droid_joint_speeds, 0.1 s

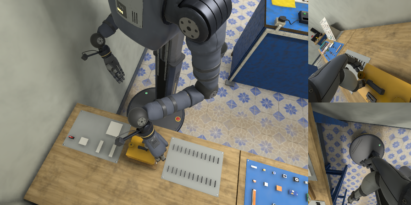R joints -45 9 0 122 39 -75 95, 175 -113 71, 9 92 -37, -8 -36 -93, 96, tips 15 -12 123, 21 106 124, 4 106 125, -13 107 122, -28 104 102. L joints -12 15 -14 117 -26 -107 94, 342 308 102, 0 0 -100, -11 -99 0, 28, tips 15 -25 125, 24 -68 126, 7 -68 125, -10 -40 65, -21 -39 58. Torso joints 875. Base. Camera 424 392 847, -31 -30 -90, -68 73 -1

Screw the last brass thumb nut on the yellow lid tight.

[0.02, 0.01, 0.01, -0.02, 0.03, -0.01, 0.00, 0.00, 0.000, 0.000, 0.000, 0.000, 0.000, 0.000, 0.000, 0.000, 0.000, 0.000, 0.000, 0.000, 0.000, 0.000, 0.000, 0.03, -0.01, -0.02, -0.02, -0.02, -0.02, 0.00, 0.70, 0.000, 0.000, 0.000, 0.000, 0.000, 0.000, 0.000, 0.000, 0.000, 0.000, 0.000, 0.000, -0.002, 0.001, 0.011, 0.000, 0.000, 0.000, 0.00]
